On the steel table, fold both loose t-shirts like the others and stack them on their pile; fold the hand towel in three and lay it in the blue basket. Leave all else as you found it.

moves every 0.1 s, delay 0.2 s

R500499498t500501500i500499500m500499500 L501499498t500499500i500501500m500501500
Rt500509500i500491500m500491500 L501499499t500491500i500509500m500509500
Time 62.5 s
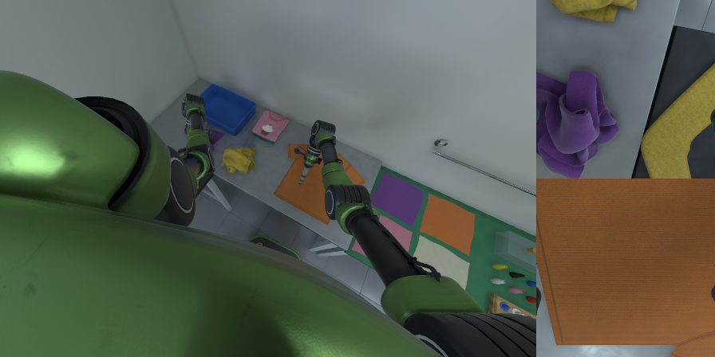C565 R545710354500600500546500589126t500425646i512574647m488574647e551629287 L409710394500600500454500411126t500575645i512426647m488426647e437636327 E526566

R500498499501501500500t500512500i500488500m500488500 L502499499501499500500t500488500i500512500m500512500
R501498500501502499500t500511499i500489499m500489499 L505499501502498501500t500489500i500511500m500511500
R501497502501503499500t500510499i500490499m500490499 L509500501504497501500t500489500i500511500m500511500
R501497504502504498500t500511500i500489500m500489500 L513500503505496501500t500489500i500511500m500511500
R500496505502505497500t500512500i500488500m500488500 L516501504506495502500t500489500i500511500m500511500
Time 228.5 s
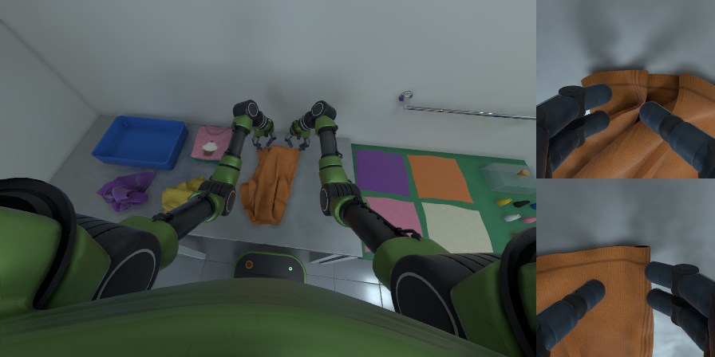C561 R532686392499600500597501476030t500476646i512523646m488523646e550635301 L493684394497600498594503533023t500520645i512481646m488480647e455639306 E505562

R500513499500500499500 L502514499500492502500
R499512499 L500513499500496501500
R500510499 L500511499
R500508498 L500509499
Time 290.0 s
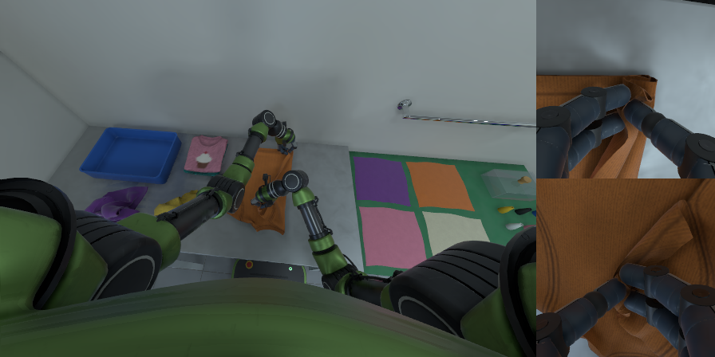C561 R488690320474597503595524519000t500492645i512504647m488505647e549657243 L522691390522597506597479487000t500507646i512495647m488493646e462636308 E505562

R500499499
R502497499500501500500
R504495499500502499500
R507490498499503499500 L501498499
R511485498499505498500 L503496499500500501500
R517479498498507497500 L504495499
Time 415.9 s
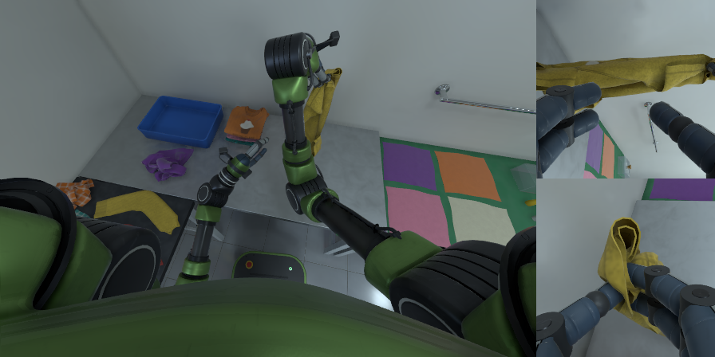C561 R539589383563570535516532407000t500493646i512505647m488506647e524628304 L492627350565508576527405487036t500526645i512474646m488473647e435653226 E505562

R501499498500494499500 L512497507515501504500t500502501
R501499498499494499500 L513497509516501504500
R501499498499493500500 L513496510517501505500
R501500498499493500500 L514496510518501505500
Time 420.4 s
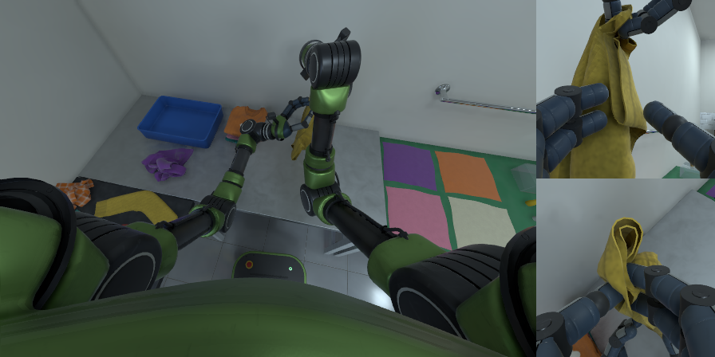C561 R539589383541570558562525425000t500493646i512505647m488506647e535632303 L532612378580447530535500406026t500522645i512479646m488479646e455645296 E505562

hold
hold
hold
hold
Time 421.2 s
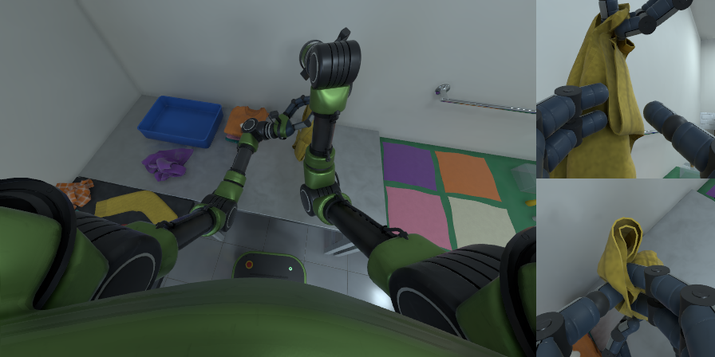C561 R539589383541570558562525425000t500493646i512505647m488506647e535632303 L534612378580447530535500406026t500522645i512479646m488479646e455645296 E505562

hold
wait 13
Lt500495500i500504500m500505500
hold
Li500504500m500505500
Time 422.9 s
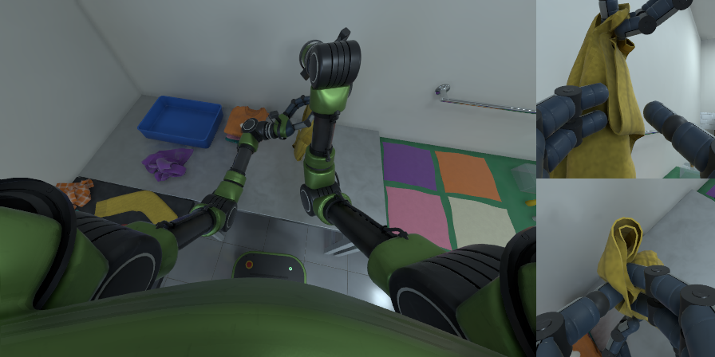C561 R539589383541570558562525425000t500493646i512505647m488506647e535632303 L534612378580447530535500406024t500521645i512480646m488480646e455645296 E505562

Lt500495500i500504500m500505500
Li500504500m500505500
Lt500495500i500504500m500505500
Lt500495500i500504500m500505500
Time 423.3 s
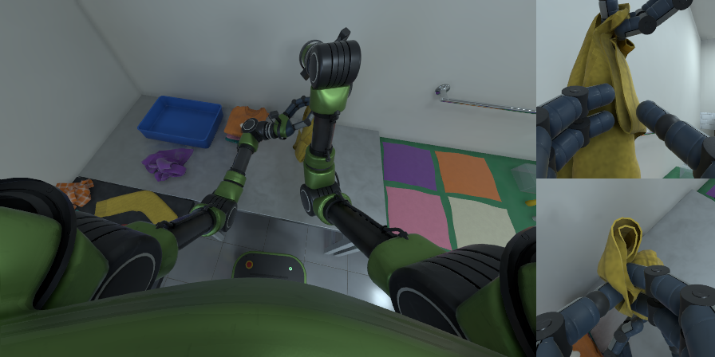C561 R539589383541570558562525425000t500493646i512505647m488506647e535632303 L534612378580447530535500406012t500515645i512485646m488486647e455645296 E505562

Lt500495500i500504500m500505500
Lt500495500i500505500m500505500
Lt500495500i500505500m500505500
Lt500495500i500505500m500505500
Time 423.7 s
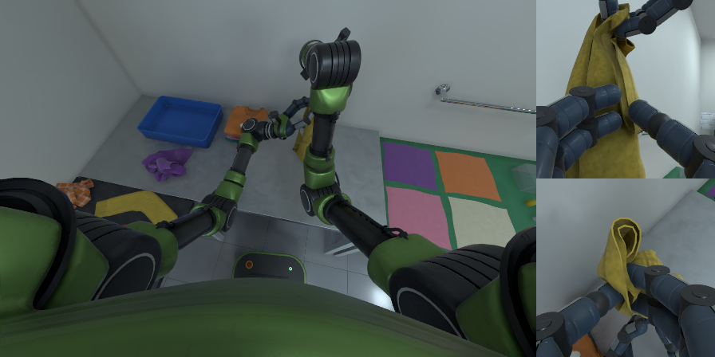C561 R539589383541570558562525425000t500493646i512505647m488506647e535632303 L534612378580447530535500406001t500509645i512489646m488492647e455645296 E505562

Lt500495500i500505500m500505500
Lt500495500i500505500m500506500
Li500505500
Lt500497499i500503500m500504498
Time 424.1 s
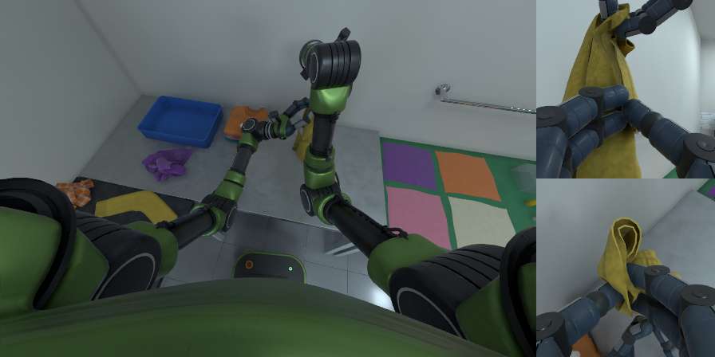C561 R539589383541570558562525425000t500493646i512505647m488506647e535632303 L534612378580447530535500406000t500505647i512495647m488495649e455645296 E505562

Lt500491496i500506498m500509496
Lt500485492i500510495m500514493
Lt500480489i500514492m500517491
L501499499t500482490m500516492
hold
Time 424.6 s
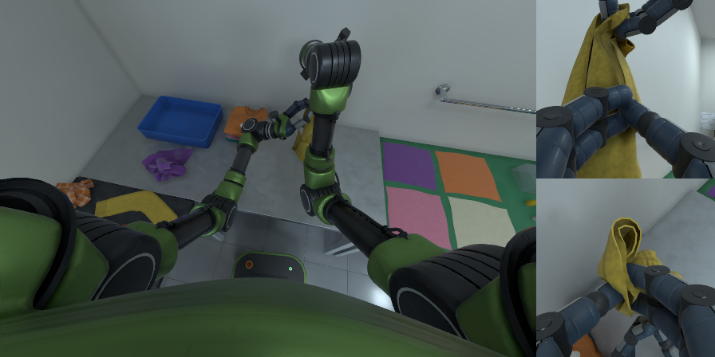C561 R539589383541570558562525425000t500493646i512505647m488506647e535632303 L534612378580447530535500406000t500503645i512497647m488498647e455645296 E505562

L502498498i500512494
hold
L501498498
hold
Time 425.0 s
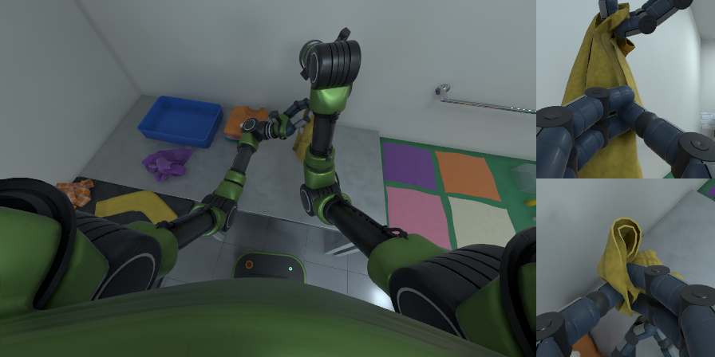C561 R539589383541570558562525425000t500493646i512505647m488506647e535632303 L534611378580447530535500406000t500502645i512498646m488498647e455645296 E505562

L501499499
hold
hold
hold
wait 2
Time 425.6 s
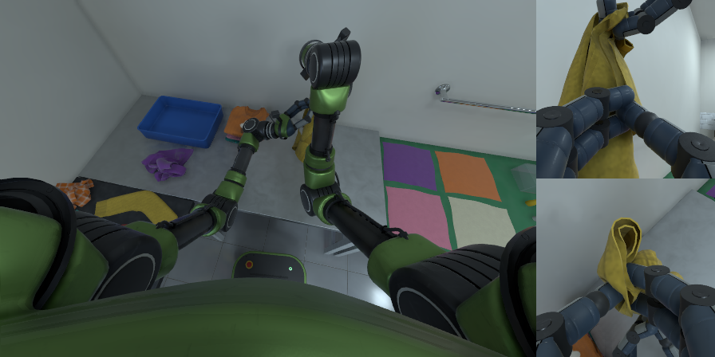C561 R539589383541570558562525425000t500493646i512505647m488506647e535632303 L535611378580447530535500406000t500502645i512498646m488498647e456645296 E505562

hold
hold
hold
hold
L500499498
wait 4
L499499499t500488493i500509495m500511494
L499500498t500503498i500496499m500497498
L498500498t500516500i500486500m500487499
L497501497t500517500i500485500m500481500
R501499498 L495502496t500518501i500484501m500482501
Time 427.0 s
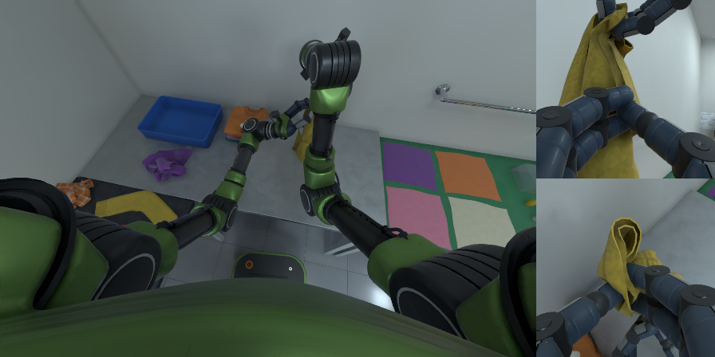C561 R539589383541570558562525425000t500493646i512505647m488506647e535632303 L534611378580447530535500406000t500504644i512495645m488496646e455645296 E505562

L494504496t500510501
L493505495
R501499498 L492505494
R502499498 L490506493t500501500
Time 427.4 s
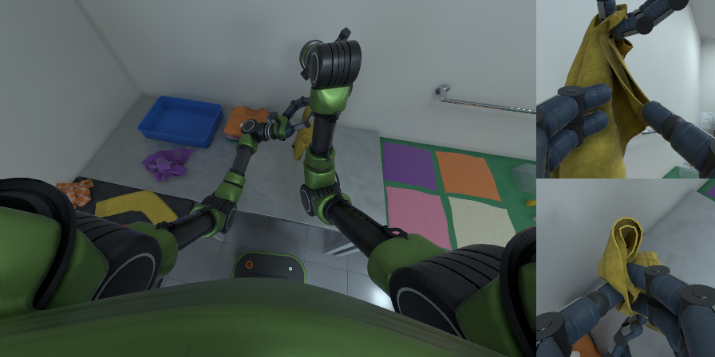C561 R539589383541570558562525425000t500493646i512505647m488506647e535632303 L533612377580447530535500406026t500522645i512480646m488479646e455646295 E505562

R502499497 L489507493
R502499497 L488508493
R503499497 L487508493
R503499496 L485509494
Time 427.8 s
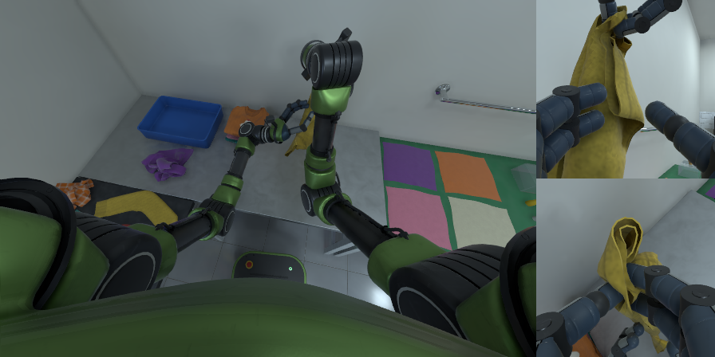C561 R540589382541570558562525425000t500493646i512505647m488506647e535632303 L529615375580447530535500406029t500524645i512478646m488477647e453647292 E505562

R504499495 L484509494
R505499493500501500500 L483509496497500501500
R506500490500502500500 L482508497494500503500
R507501484501503501500 L481508498490500505500
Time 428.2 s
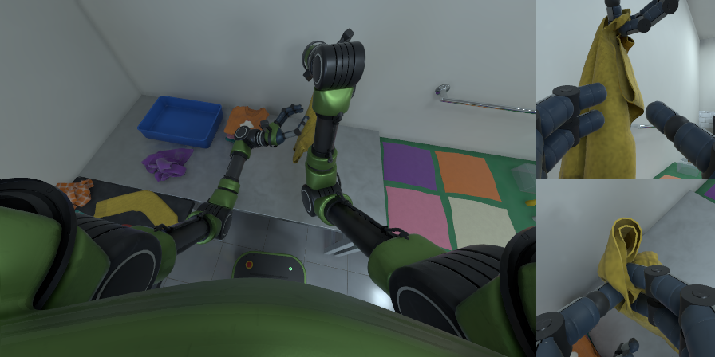C561 R541589381541570558562525425000t500493646i512505647m488506647e536633302 L524618374580447530535500406030t500524645i512478646m488477647e450649290 E505562

R509502477501503502500 L479507498488499506500
R510504470501504502500 L476507499486499507500
R511505468501504502500 L475507499485499508500
R509506470501504502500 L474507500485500508500
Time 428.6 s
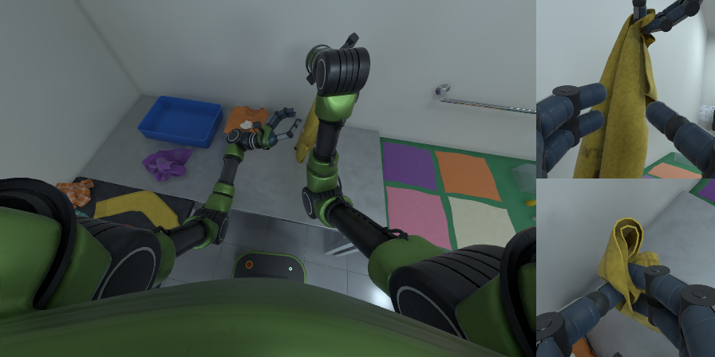C561 R543589376542571557559526424000t500493646i512505647m488506647e537635299 L517621374582456536536491407030t500524645i512478646m488477647e447651284 E505562

R507507476501504502500 L473507500485500508500
R505510484500504503500 L473506500485500508500
R502514492499505504500 L473506501484499508500
R501522497498505505500 L473505501484499508500
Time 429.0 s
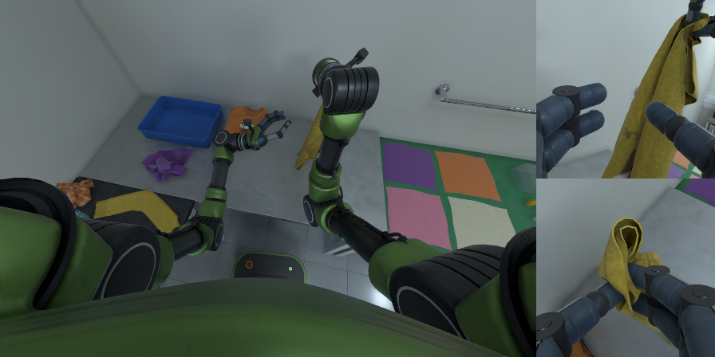C561 R546591367543571556555528422000t500493646i512505647m488506647e537638296 L510624375586470542538480409030t500524645i512478646m488477647e444652282 E505562

R500530499498506506500 L474505501485499508500
R501539500498505506500 L475505500485500508500
R501544500499505506500 L476505500485500508500
R501549500499505506500 L477505501485500508500
